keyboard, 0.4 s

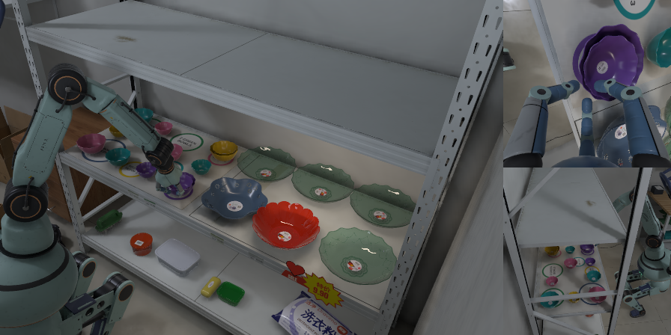R -255 1011 1267, 7 93 37, 94 -18 28, 27, tips 0 -22 147, 18 11 146, -18 11 146. Base. Camera 1070, 2 58 82, 100 -4 0

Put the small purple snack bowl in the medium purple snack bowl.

> a39 r28 w26 i1 q5 x2 middle -1 1 0
